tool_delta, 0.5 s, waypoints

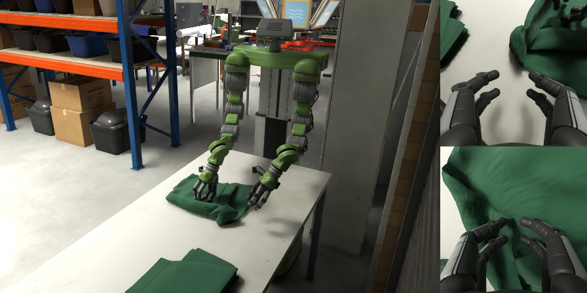R -79 913 1438, -31 92 -23, 74 39 55, 21, tips 18 -19 146, 18 18 146, -18 18 147, -18 -18 146. L 147 838 1300, -55 82 -19, 1 23 97, 49, tips 18 33 147, 18 -32 146, -18 -33 147, -18 32 147. Base. Camera 1702, 0 41 91, 100 -1 0

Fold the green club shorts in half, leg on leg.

R499492506500500500501t500500500i500500500m500500500r500501500 L505508500518508560499t500499500i500501500m500502500r500499500 B500500500
